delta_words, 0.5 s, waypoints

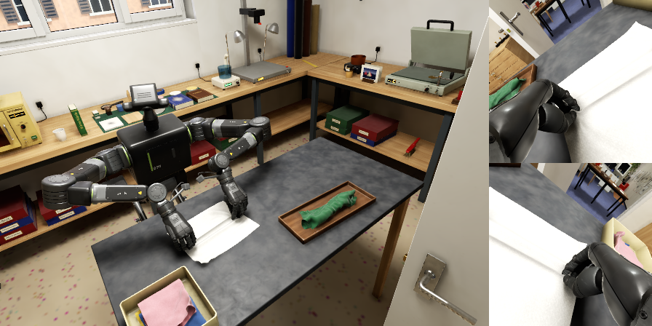R -262 809 737, 9 100 2, 64 -5 -77, 0, tips 16 43 122, 23 53 125, 5 51 124, -12 47 122, -27 49 109. L -105 809 873, -4 100 -8, -63 4 77, 0, tips 15 -46 121, 26 -54 125, 4 -55 124, -12 -50 121, -28 -52 109. Base. Camera 823, -4 54 84, 100 8 0

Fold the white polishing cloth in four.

R left 1 up 9 near 1 tipaway 1 cw 1t503527486i497482492m500492496r500500500l500500500 L right 1 up 10 tipaway 0t504475487i494517493m501508497r500500500l500501500 B500500500
